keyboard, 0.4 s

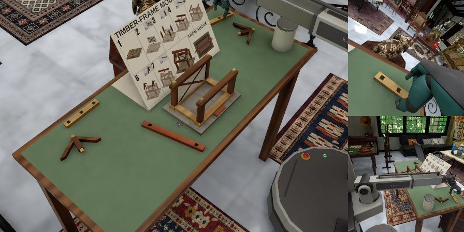R 227 1132 1569, 0 100 0, -58 0 82, 30, tips 15 14 122, 15 81 123, 6 36 87, -8 31 78, -18 32 70. Base. Camera 1188, 0 78 63, 100 0 0

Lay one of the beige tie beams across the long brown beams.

> d1 f3 w1 x1 thumb 0 2 0 index 0 -2 0
